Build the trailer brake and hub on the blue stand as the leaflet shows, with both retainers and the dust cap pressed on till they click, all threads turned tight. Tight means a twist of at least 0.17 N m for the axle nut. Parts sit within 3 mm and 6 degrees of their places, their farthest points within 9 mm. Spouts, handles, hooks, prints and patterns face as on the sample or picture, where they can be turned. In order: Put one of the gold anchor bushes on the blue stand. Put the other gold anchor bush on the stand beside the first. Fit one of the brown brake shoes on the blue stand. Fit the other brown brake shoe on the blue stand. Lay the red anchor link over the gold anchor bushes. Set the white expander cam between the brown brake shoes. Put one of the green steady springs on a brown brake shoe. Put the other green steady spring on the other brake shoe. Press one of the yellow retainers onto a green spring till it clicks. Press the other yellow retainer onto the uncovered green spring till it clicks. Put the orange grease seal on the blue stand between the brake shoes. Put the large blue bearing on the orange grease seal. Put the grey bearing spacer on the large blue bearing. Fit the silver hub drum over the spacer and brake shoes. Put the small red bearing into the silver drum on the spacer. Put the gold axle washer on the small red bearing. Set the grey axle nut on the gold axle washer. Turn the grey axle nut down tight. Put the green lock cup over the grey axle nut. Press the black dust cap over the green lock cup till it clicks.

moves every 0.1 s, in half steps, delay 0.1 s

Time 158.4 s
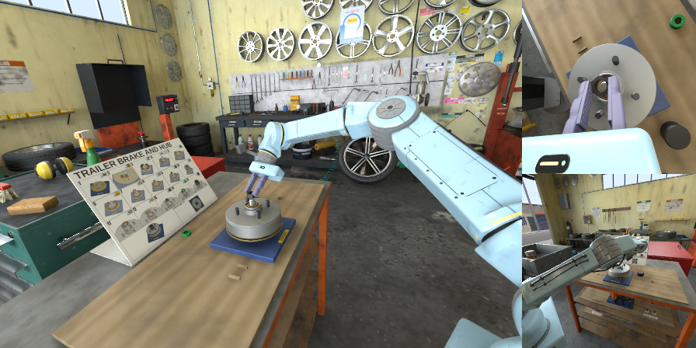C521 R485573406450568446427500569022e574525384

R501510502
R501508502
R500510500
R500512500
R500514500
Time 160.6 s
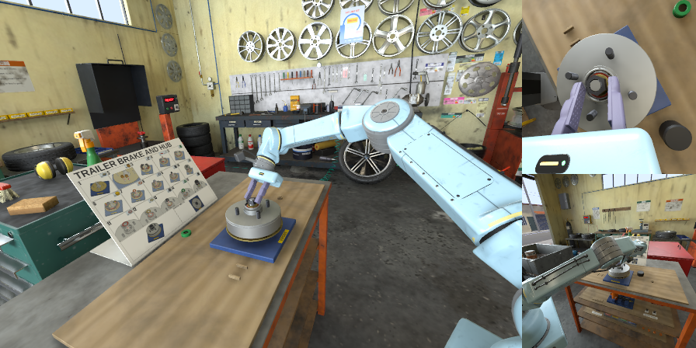C521 R484578408454573450427500568032e571525383

R501500502539500464500e458448461
R501502502539500464500
R501502502539500464500
R501500502539500464500
R503500501532500470500
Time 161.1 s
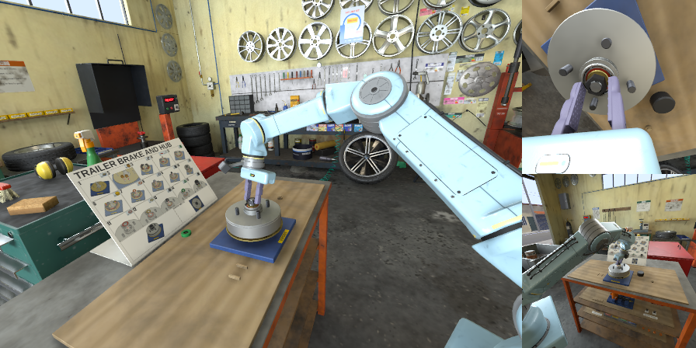C521 R485579408483597482427500568032e559511372

R500500500522496478500
R499500498513476487500
R496500495505452496500
R497500490500426500500e509506510
R496502489498408501500e513510513
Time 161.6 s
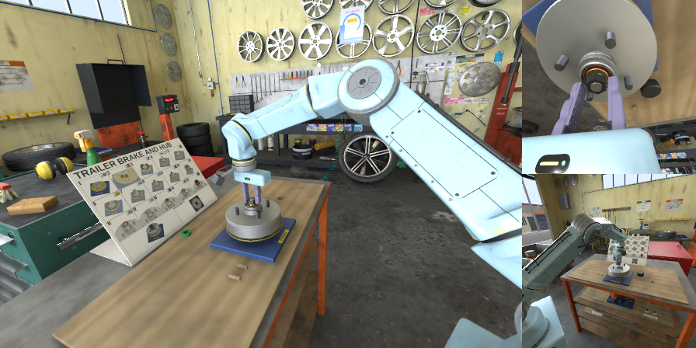C521 R484579408500600500415500553032e551507366

R498502486498398501500e512506511
R499500485500396500500e513502508
R502498487500394500500e516502510
R504500488500398500500e518502509
R509500489500394500500e520502508
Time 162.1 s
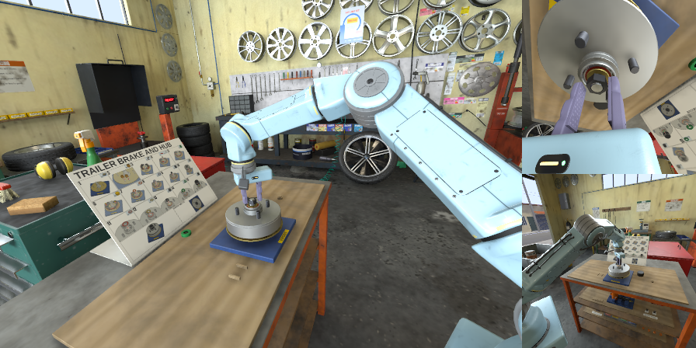C521 R484579404500600499407500463032e555508369

R511500490500394500500
R510500492500400500500e523506513
R511500494500398500500e526510517
R515502499498400501500e523508513
R515500499498402501500e520506510
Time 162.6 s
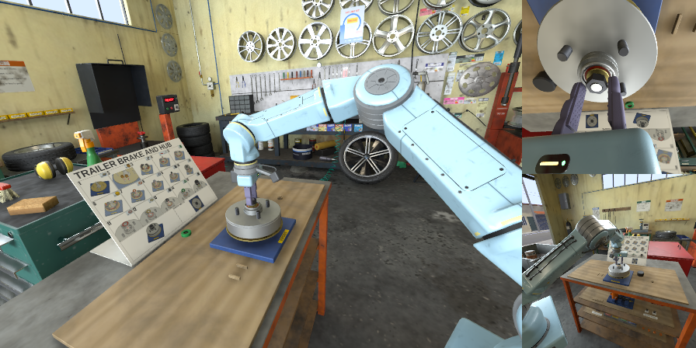C521 R487579402500600500481500402032e561510372

R513500502501400502500e518506509
R510500505501402502500e516508510
R511500507500404500500e514508510
R509500510500404500500e511508509
R508500510500404500500e509510510
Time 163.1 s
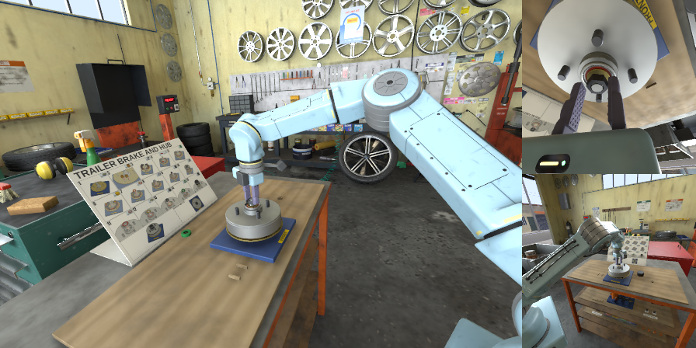C521 R490579403500600499567500426032e565512375

R506500511500406500500e507510508
R504502513500408500500e505512509
R499500511498414501500e501512508
R494500508500426500500e496510506
R493500504500446500500
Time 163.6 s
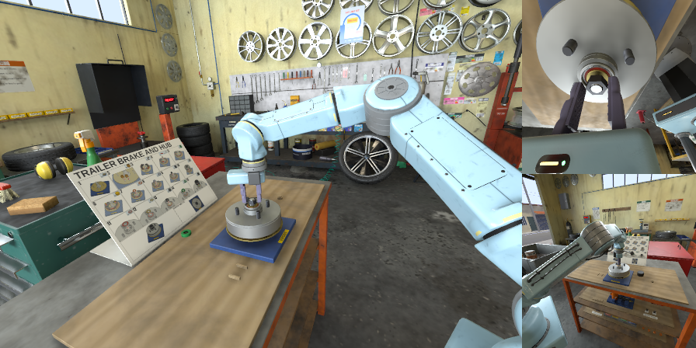C521 R491579406500600499600500505032e567515377

R494502502500472500500
R498500501500492500478
hold
hold
hold
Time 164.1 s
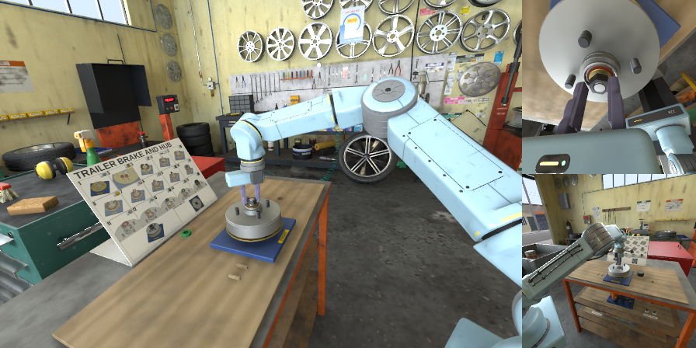C521 R490579406500600499595500530024e566515377

hold
hold
hold
hold
R499500498500524500500
R501500496500552500500
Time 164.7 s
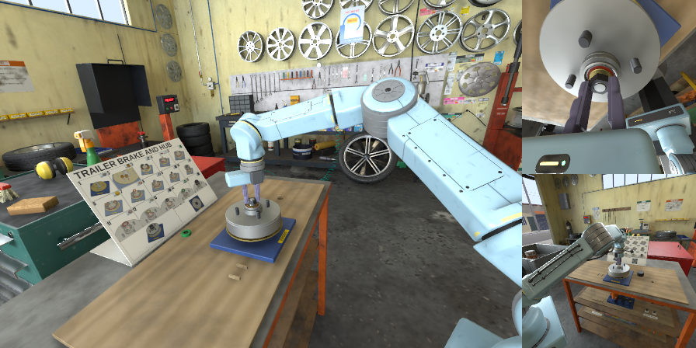C521 R490579406500600499596500528022e566515377

R499500492500576500500e486468475
R497500490500592500500e467444452
R495500491500598500500e462448449
R493500492500598500500
R491500492500600500500
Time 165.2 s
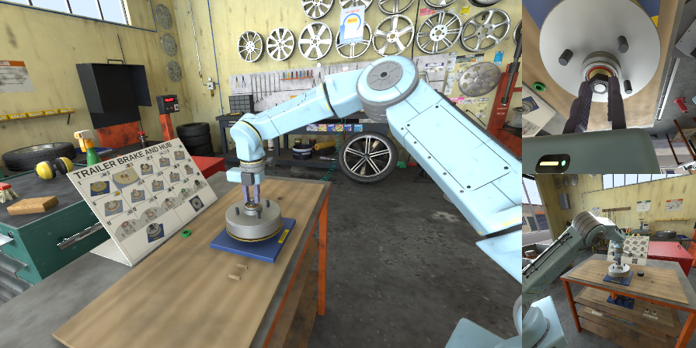C521 R490579404500600499587500451022e561506369

R490500495500600500500
R491500497499600498500
R489500497499600498500
R487500500499600498500e479498488
R488500502499604498500e480500490
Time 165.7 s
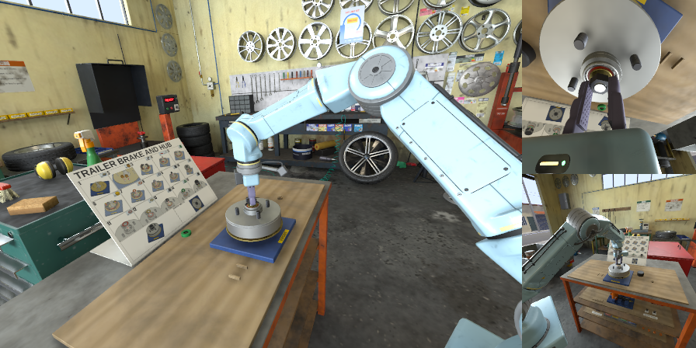C521 R488579403500600499509499400022e555502364

R487500504500604500500e477498488
R488500508500606500500e475500487
R490500509499608498500e475502487
R491500511499606498500e477502487
R494500513500606500500e477502488
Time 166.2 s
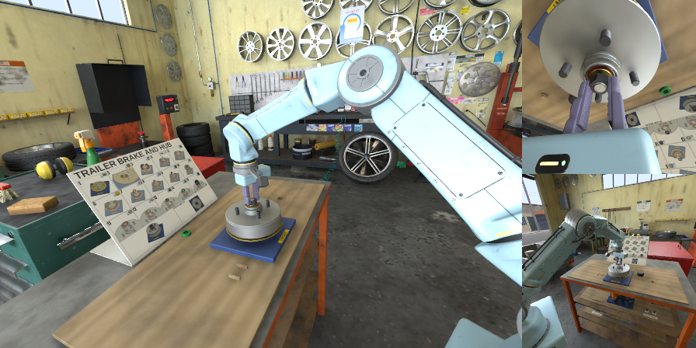C521 R485579404500600499420499440022e549502360

R496500514502608499500e479502488
R498498513502610499500
R501498515500610500500
R502498514499612498500
R506498513499610498500
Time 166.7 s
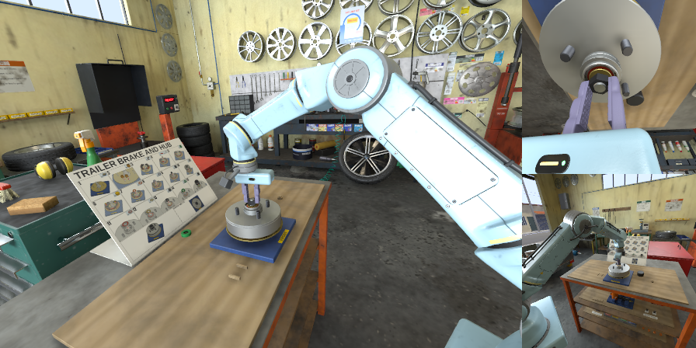C521 R485580406499600499408500539022e544502356

R508498510501612497500
R509498508501610497500
R511498507500612500500e487494487
R512498504500614500500e489494487
R513498500499612498500e486494482
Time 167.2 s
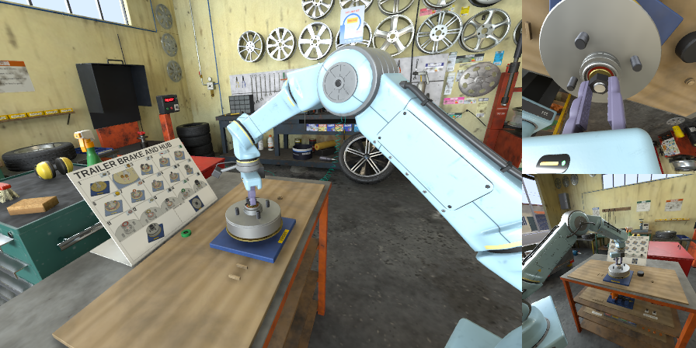C521 R487580408499600499490501599022e539501352

R510498499499592498500
R508498499499568498510
R504498501499540498509
hold
R499502498500502500500
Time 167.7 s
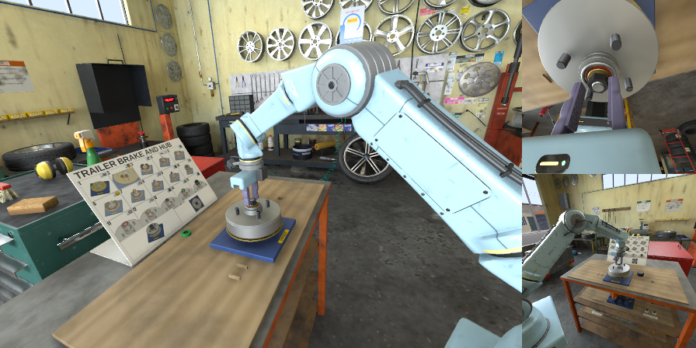C521 R489579408500600499552501585031e536500348

R499502498500498500500
R499500503500480500500
R497500509500456500500
R492500509500426500500
R489502504500404500500
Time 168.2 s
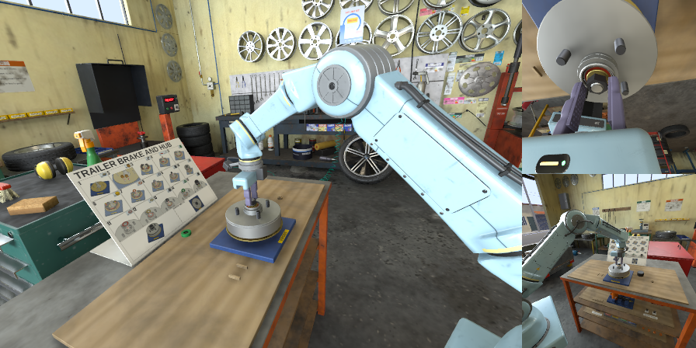C521 R489579409500600499532501595031e536500349

R485502501500392500500
R487500498500392500500
R485500494500390500500e518506522
R489500491500388500500
R491500490500386500500
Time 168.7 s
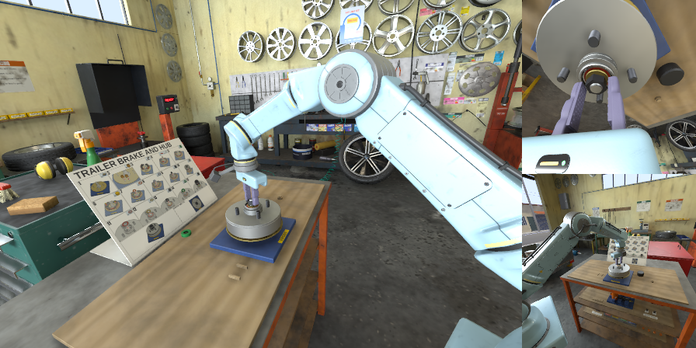C521 R485580409500600500435500576031e540502354

R491500486500386500500
R495500485500386500500
R499500485500386500500
R503500484500386500500e526500515
R506500485500392500500
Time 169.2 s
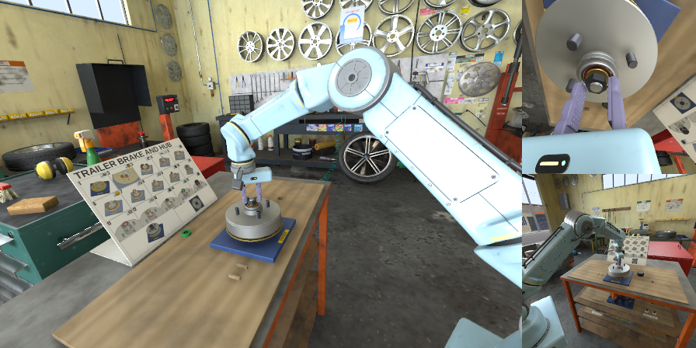C521 R484580405500600500403500477031e545502358

R507500489500392500500
R509500489500392500500
R512500492500392500500
R513500496500394500500
R514502498500398500500e528504520
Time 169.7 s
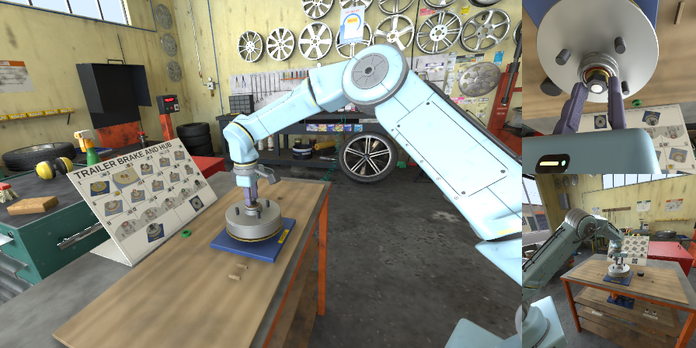C521 R486579402500600500470500404031e551502361

R515502499500398500500
R514500504498396501500
R512500504498400501500
R511500507500400500500
R509500510500402500500e525518524
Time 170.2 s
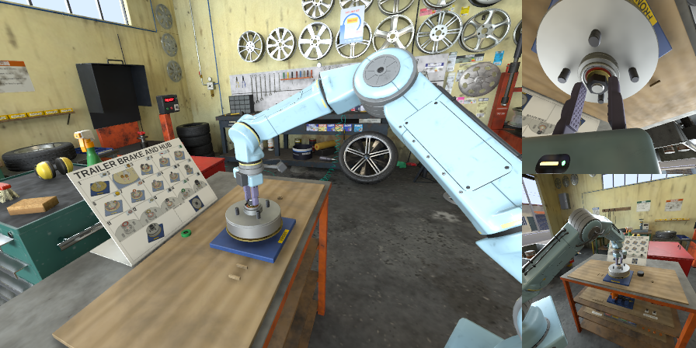C521 R490580403500600499562499422031e558503366

R508502510500402500500e523522526
R506502513500410500500
R497500509500428500500
R494500506498446501500
R495500504498474501500
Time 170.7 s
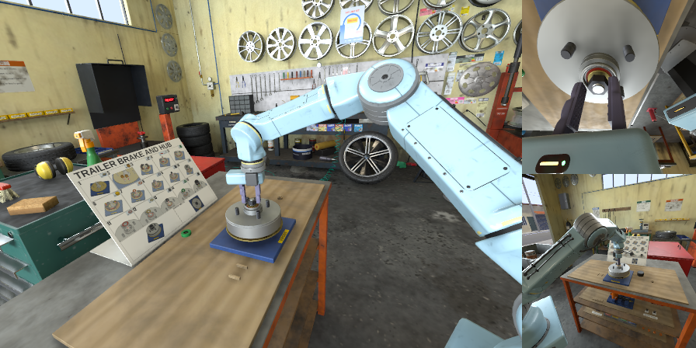C521 R491580405500600499600500491031e562508371

R496500501501494502479
hold
hold
R498500501
hold
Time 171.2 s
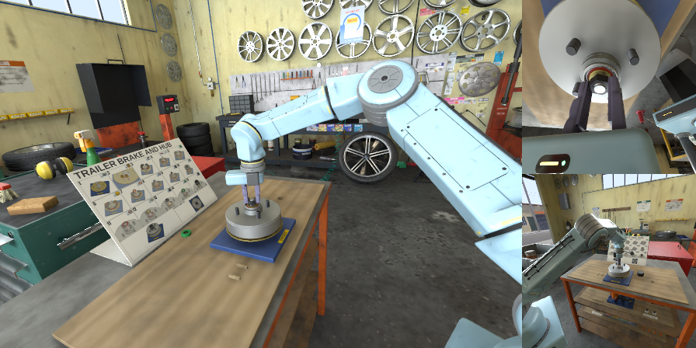C521 R490580405500600499600500498023e562508371

hold
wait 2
R499500498500524500500
R498500494500552500500
R498500492500576500500e483482480
R496500493500590500500e479480475
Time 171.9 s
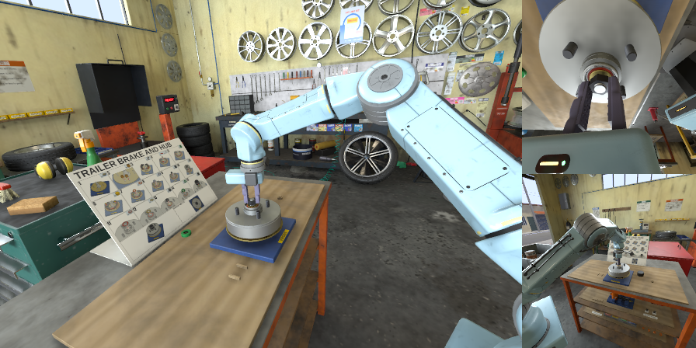C521 R490580405500600499598500479022e561507370

R494500494499598498500e481484479
R492500494499600498500e480488483
R490500495500602500500e480490483
R489500497500602500500e478492484
R487500500499604498500e476496485
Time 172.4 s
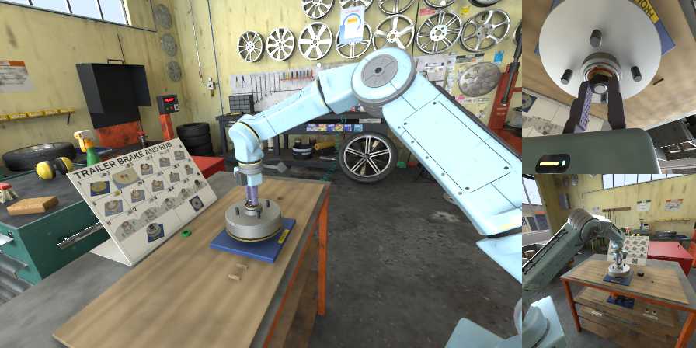C521 R489580403499600499543499410022e556503365

R488500502499604498500e476496485
R489500504499604498500e476498485
R487500506499606498500e474500485
R488500508499608498500e474502485
R491500511502608499500e475502487
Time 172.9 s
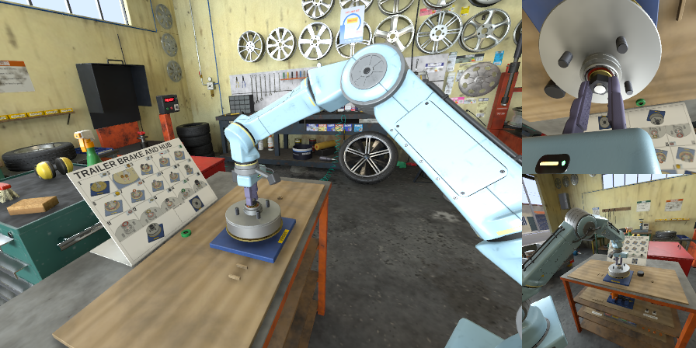C521 R486580403500600499447499415022e550502360

R494500513502608499500
R496500514500610500500
R498500513499606498500
R501500515501606497500
R502500514501610497500
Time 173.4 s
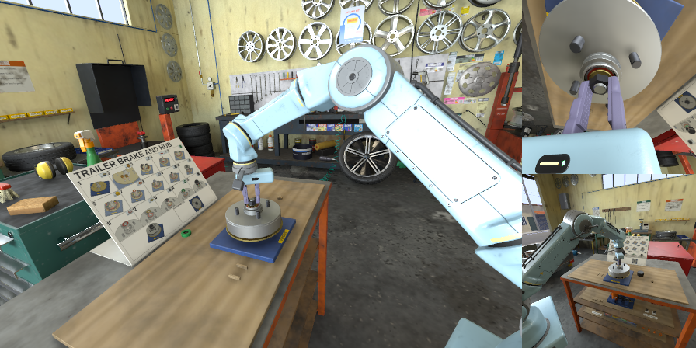C521 R485580405500600499400500501022e544502356

R504500513500610500500
R508500512500610500500
R509500510499610498500e486498488
R511500507499610498500e487498487
R512500504499610498500e484498484
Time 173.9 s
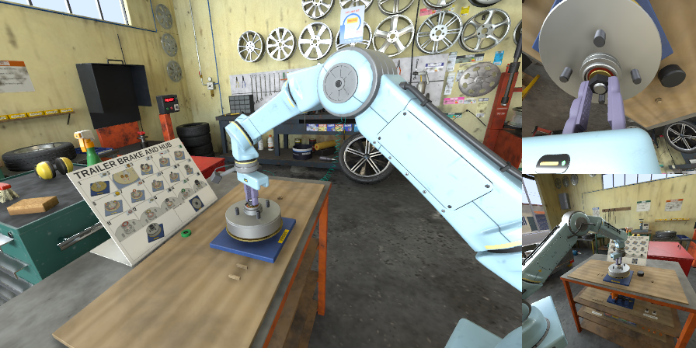C521 R486580408499600499451500587022e539501352

R511500503499608498500e484498482
R511498501499600498500
R508498499499582498500
R506498500499556498510
R504498501500526500509
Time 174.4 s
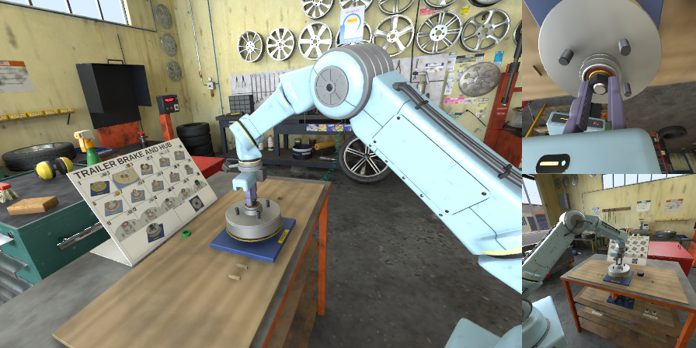C521 R489580408500600499542501591022e535500347

hold
hold
R499500503499490498500
R498500507500468500500
R496502508500442500500
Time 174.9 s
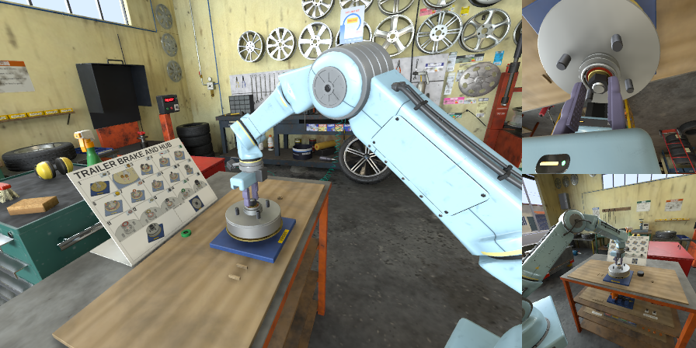C521 R489580408500600499550501587031e534500347

R491502505500412500500
R486500502500394500500
R485500499500386500500
R485502494500386500500
R485500492500384500500e519506521
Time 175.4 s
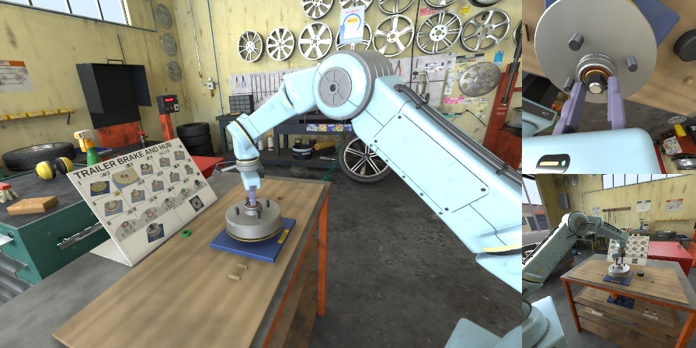C521 R486580409500600499470500595031e537502352

R489500491500384500500
R492500488500386500500
R495500485500388500500
R499500485500388500500
R501500485500386500500
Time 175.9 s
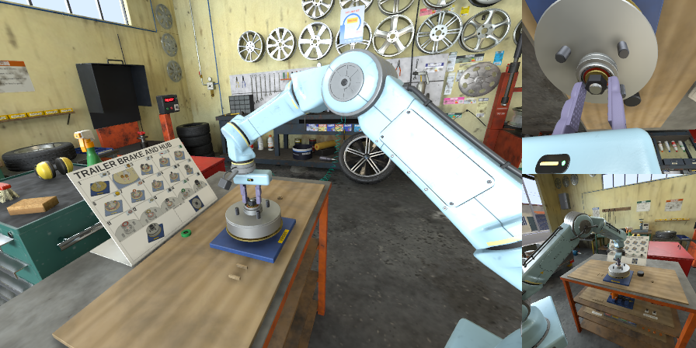C521 R484580406500600500401500517031e542502356

R503500484500390500500
R506500487500390500500e528498516
R510500491498392501500
R512500492498392501500
R512500492500394500500
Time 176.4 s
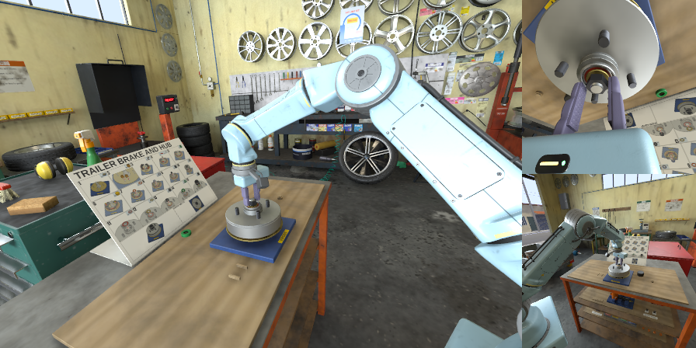C521 R485580403500600499437499422031e549502360

R513500496500396500500
R515500499500398500500
R514500504501398502500
R512500504501398502500e528510522
R513502506500398500500
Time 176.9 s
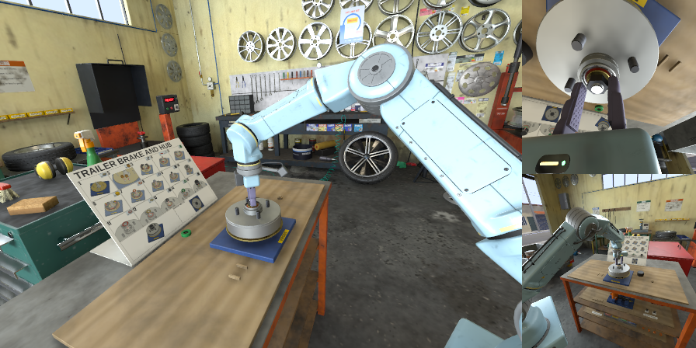C521 R489580402500600499531500405031e555502363

R511502509500400500500
R508500510500400500500e520518523
R504500511500406500500e519520525
R500500513498422501500
R496500508498442501500
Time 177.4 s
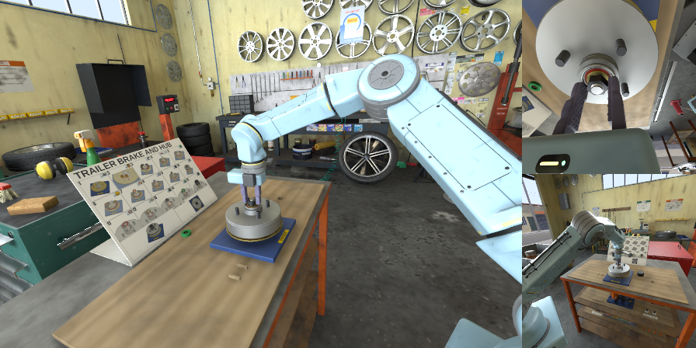C521 R491580405500600500595500470031e561506369

R495502504500470500500
R498500501500490500479
hold
hold
hold
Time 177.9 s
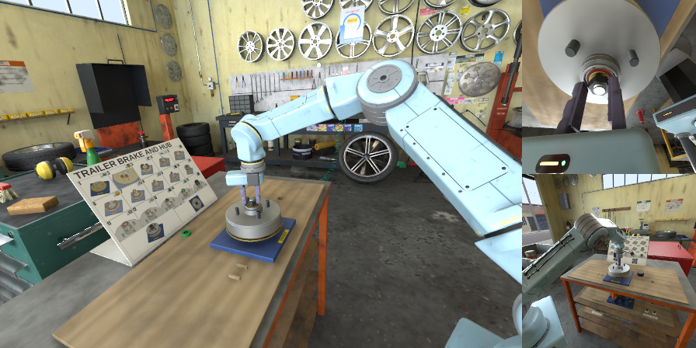C521 R491580406500600499600500498025e561508371

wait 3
R500500500
hold
hold
R499500498500524500500
R498500494500552500500
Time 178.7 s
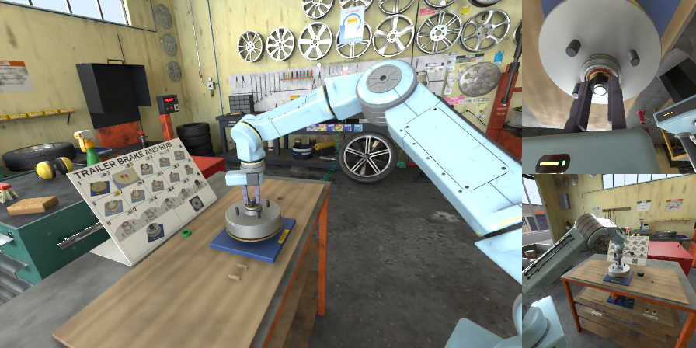C521 R490580406500600499600500497022e561508371

R498500492500574500500e482480476
R496500493500590500500
R493500492500600500500
R492500494500600500500
R490500495499598498500
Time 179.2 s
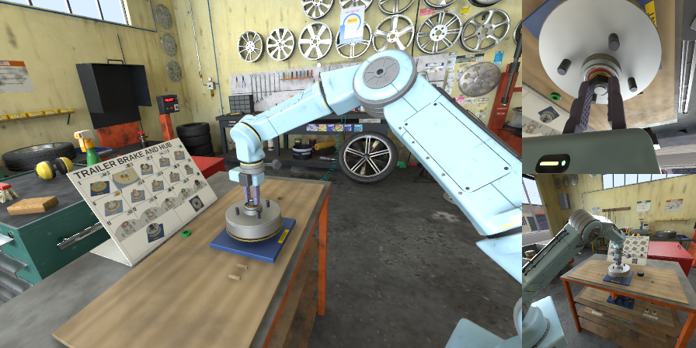C521 R490580404499600499573500432022e558504366

R489500497499602498500
R487500498499604498500
R488500502499604498500e479498488
R487500504500606500500e479500488
R487500506500608500500e475500487
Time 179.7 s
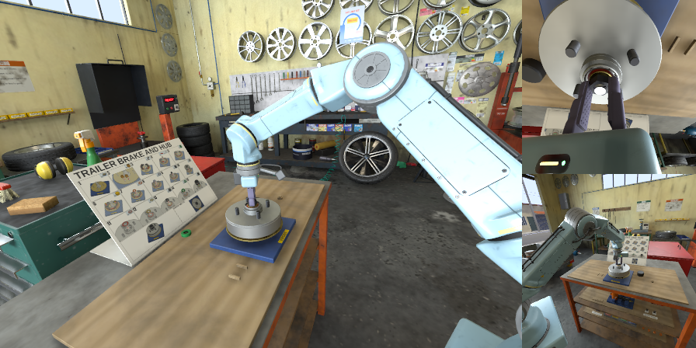C521 R487580403500600499485499401022e552501361

R488500508499606498500e474502485
R490500509499610498500e474502485
R492500513500610500500e475502487
R494500515502610499500e477502487
R496498514499608498500
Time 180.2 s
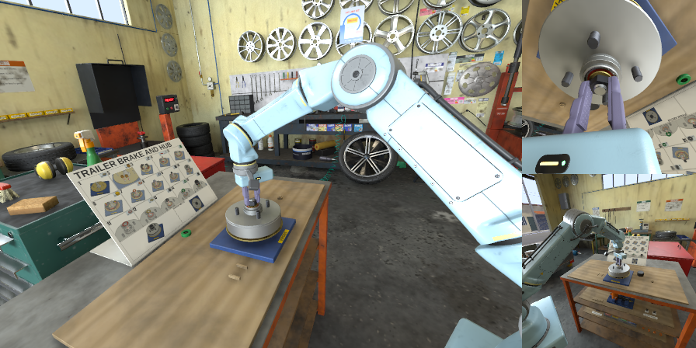C521 R485580404500600499407499462022e545501357

R499498515499612498500
R502498514502610499500
R504498513502614499500
R508498512501616497500
R509498510499614498500
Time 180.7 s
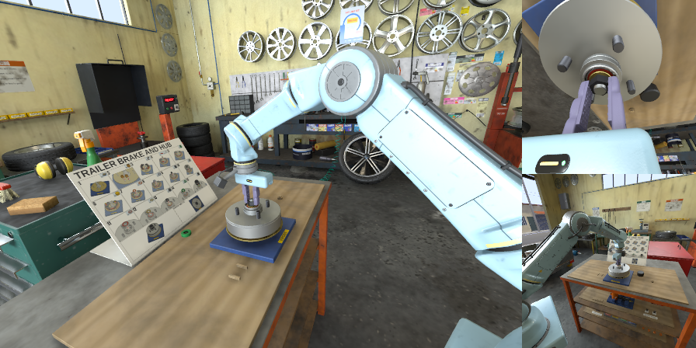C521 R485580407499600499422500562022e539501353

R511498509499616498500
R512498504499614498500e484498484
R513498502499614498500e486498483
R511498501499598498500e486498483
R508498499499572498510
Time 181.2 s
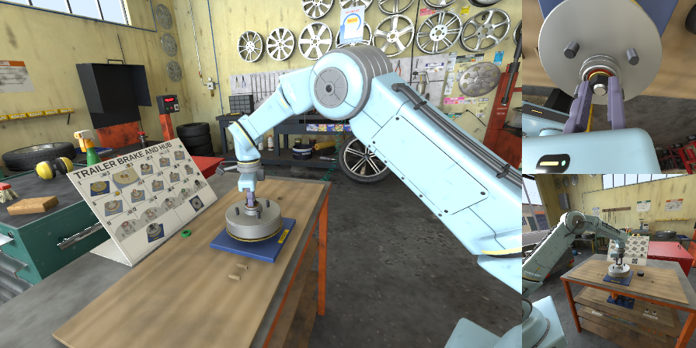C521 R488581408499600499519501598022e534501348

R506498500499542498509
R503498501500516500500
hold
hold
R501500502499482498500
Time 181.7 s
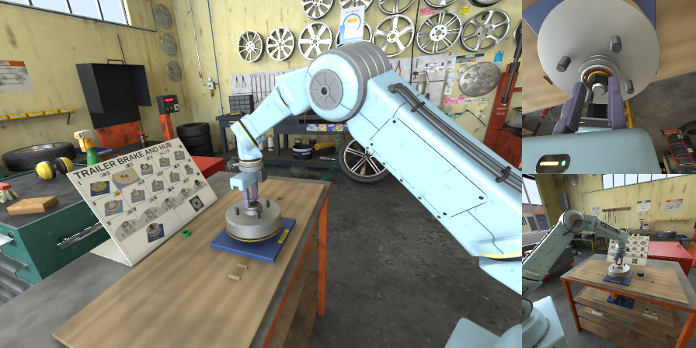C521 R489580408499600500553501585031e533500346

R498500507499456498500
R494502508500428500500
R489502506500404500500
R485500501500390500500
R484500497500384500500
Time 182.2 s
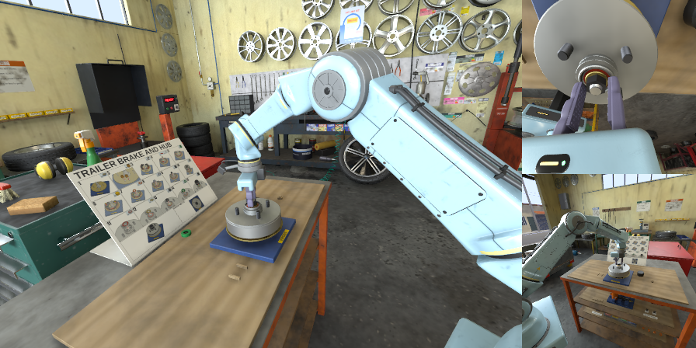C521 R488580410500600500504500600031e535502349

R487500494498388501500
R489500491498386501500
R490500489500384500500e523500518
R493500485500386500500
R496500487500386500500
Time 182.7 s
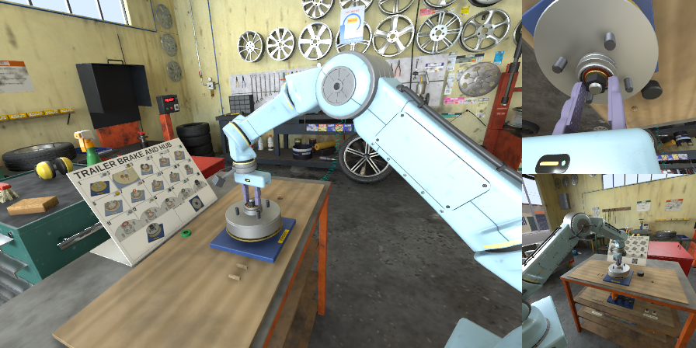C521 R484580408500600499413500549031e539502354

R498500486501386502500
R501498485501388502500
R506498485500392500500
R508500487500390500500
R511502490500392500500
